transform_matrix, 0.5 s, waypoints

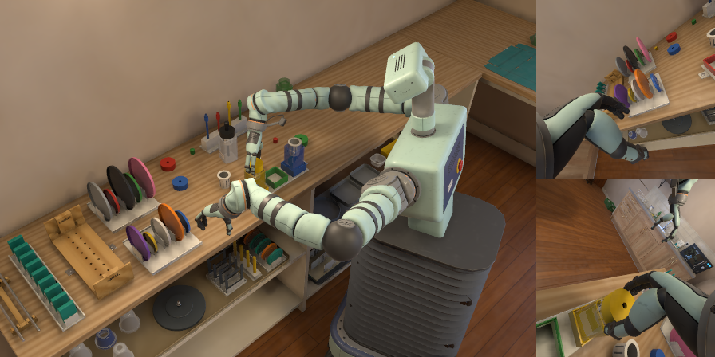R 554 116 136, 0 1 -100, -14 99 1, 53, tips 13 6 104, 20 73 105, 5 72 106. L 484 465 201, 0 0 -100, -99 -14 0, 60, tips 13 -3 104, 20 -75 105, 6 -76 105. Base. Camera -127 1331 1361, 34 -65 -68, -89 -46 0
right matrix: -0.990 -0.138 0.002 0.554 -0.138 0.990 0.006 0.116 -0.002 0.006 -1.000 0.136; gripper: 0.053; thumb: 0.013 0.006 0.104; index: 0.020 0.073 0.105; middle: 0.005 0.072 0.106
left matrix: 0.136 -0.991 0.000 0.484 -0.991 -0.136 -0.002 0.465 0.002 0.001 -1.000 0.201; gripper: 0.060; thumb: 0.013 -0.003 0.104; index: 0.020 -0.075 0.105; middle: 0.006 -0.076 0.105
base: 0.000 0.000 0.000

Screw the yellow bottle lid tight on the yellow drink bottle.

right matrix: -0.962 0.272 0.001 0.555 0.272 0.962 0.002 0.115 -0.001 0.002 -1.000 0.136; gripper: 0.035; thumb: 0.013 0.018 0.104; index: 0.020 0.067 0.105; middle: 0.005 0.065 0.105
left matrix: 0.136 -0.991 0.000 0.485 -0.991 -0.136 -0.001 0.465 0.001 0.001 -1.000 0.201; thumb: 0.013 -0.002 0.105
